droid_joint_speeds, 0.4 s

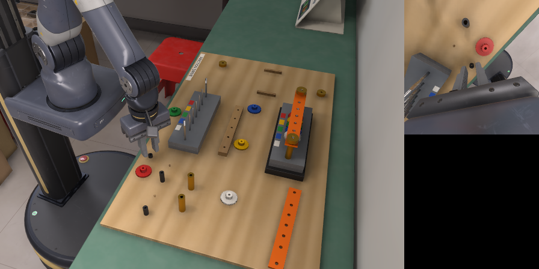R joints 19 29 109 0 42 11, 394 -116 843, 0 0 -100, -51 -86 0, 22. Torso joints 447. Base. Camera 773 -647 1521, -29 66 -70, 92 40 0

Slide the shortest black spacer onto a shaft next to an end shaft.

[0.00, 0.09, 0.02, 0.00, -0.11, 0.00, 0.80, 0.000, 0.000, 0.000, 0.000]
